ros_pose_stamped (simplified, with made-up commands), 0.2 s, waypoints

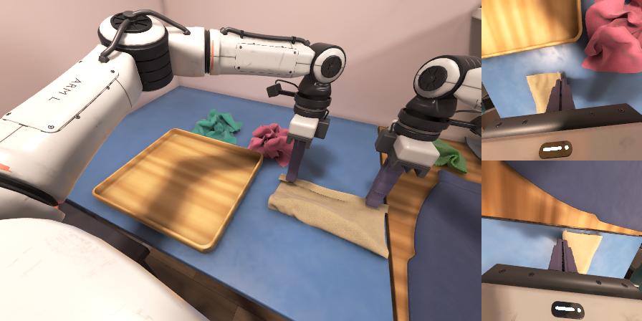R 531 -63 33, -14 -2 -99, -98 -12 14, 2. L 506 119 32, -14 -2 -99, 98 12 -14, 2. Base. Head 32 42. Camera 141 44 398, 63 39 -67, 53 -85 0
right_pose: {position: {x: 0.5305, y: -0.0631, z: 0.0331}, orientation: {x: 0.747, y: -0.661, z: -0.046, w: 0.053}}
right_gripper: {position: 0.0020}
left_pose: {position: {x: 0.5062, y: 0.1194, z: 0.0324}, orientation: {x: -0.662, y: -0.746, z: 0.053, w: 0.048}}
left_gripper: {position: 0.0020}
base: {forward: 0.0000, left: 0.0000, turn_left: 0.000}
head: {pan: 0.558, tilt: 0.733}

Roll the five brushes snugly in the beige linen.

right_pose: {position: {x: 0.5367, y: -0.0616, z: 0.0301}, orientation: {x: 0.747, y: -0.661, z: -0.044, w: 0.049}}
right_gripper: {position: 0.0034}
left_pose: {position: {x: 0.5085, y: 0.1196, z: 0.0294}, orientation: {x: -0.662, y: -0.746, z: 0.053, w: 0.048}}
left_gripper: {position: 0.0034}
head: {pan: 0.561, tilt: 0.733}
